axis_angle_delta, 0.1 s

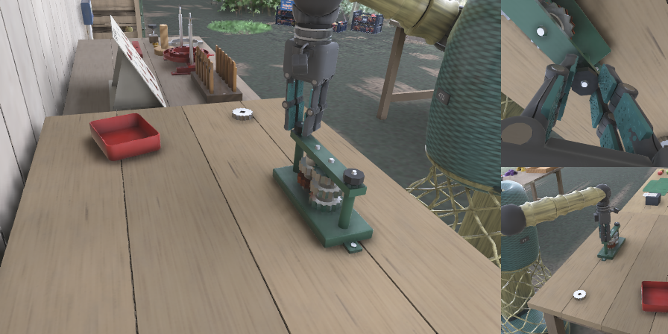R 600 239 131, 0 0 -100, 75 -66 0, 27. Base. Camera 742 909 418, -6 -86 -50, -100 4 4

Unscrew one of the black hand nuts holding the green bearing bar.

position: 0.2 -0.1 0.0; rotation: 0.01 0.02 -1.00 0.5; gripper: 4.2
base: 0.0 0.0 0.0
